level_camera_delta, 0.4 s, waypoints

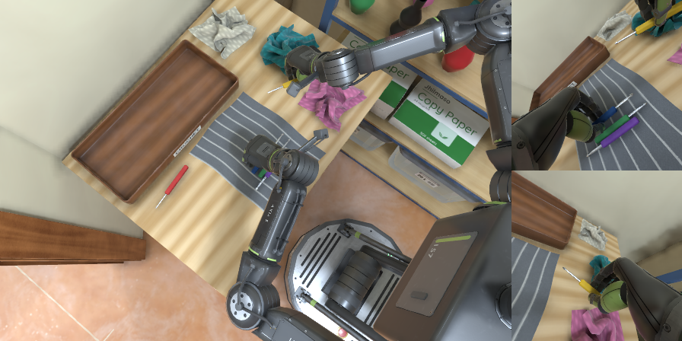R 113 839 470, -1 100 0, -52 -1 85, 8, tips 15 34 124, 21 58 125, 4 56 125, -12 55 122, -28 54 109. L 30 892 268, -1 100 -1, 72 0 -69, 8, tips 14 -34 124, 21 -58 125, 4 -57 125, -13 -55 122, -28 -55 109. Base. Camera 933, 1 97 25, 100 -1 0

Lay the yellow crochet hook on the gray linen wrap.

R500501500500500500492t499511496i500494498m500497498r500498499l500500500 L504505505500500500492t499490497i500506498m500502499r501502499l500500500 B500500500
